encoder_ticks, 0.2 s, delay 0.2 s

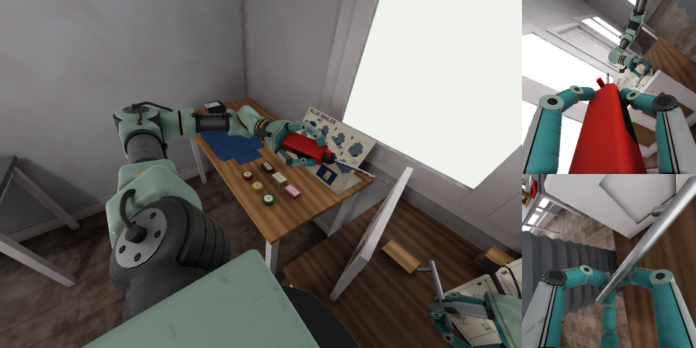R joints 64 30 -67 92 -101 100 -105, 422 -23 246, -43 56 -71, 47 -53 -71, 7, tips 0 -12 132, 10 6 132, -9 6 132. L joints 113 95 -123 106 -20 73 120, 387 335 451, 28 -96 0, -83 -24 -50, 41, tips 0 25 146, 25 -16 145, -26 -16 146. Torso joints 472. Base. Head 58 42. Camera 67 79 734, 39 63 -67, 85 -53 0
2773,2388,1282,3092,901,3190,853,7,0,-12,132,10,6,132,-9,6,132,3336,3123,650,3251,1819,2876,3409,41,0,25,146,25,-16,145,-26,-16,146,472,0,0,2048,2709,2527

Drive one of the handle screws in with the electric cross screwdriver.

2774,2384,1283,3096,898,3187,862,0,1,-1,125,-9,-5,113,7,-3,118,3336,3126,650,3244,1815,2887,3404,26,0,13,142,-6,-6,130,6,-7,130,472,0,0,2047,2708,2527
